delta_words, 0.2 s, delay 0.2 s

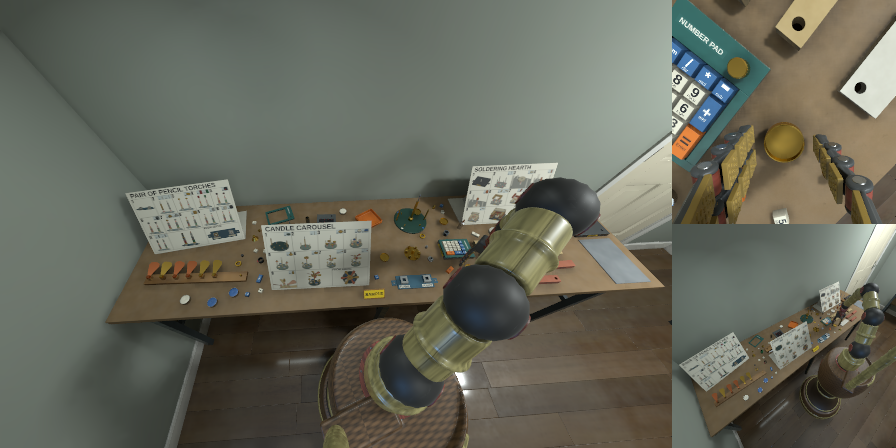R 596 896 457, 0 100 0, 70 0 -72, 59. Base. Camera 938, 0 79 61, 100 0 0

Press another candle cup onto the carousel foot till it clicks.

R down 13 tipaway 0 close 40 B500500500
